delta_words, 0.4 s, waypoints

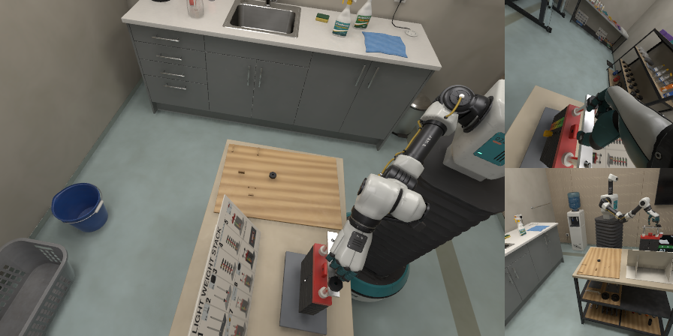R 282 678 204, 0 100 0, -41 0 -91, 29, tips 15 14 124, 16 72 125, 6 44 74, -10 40 66, -21 39 59. Base. Camera 1048, 6 80 60, 100 -7 0

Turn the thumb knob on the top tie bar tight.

R right 5 near 12 tipaway 0 open 9t500500500i499519500m500500500r500500499l500500500 B500500500
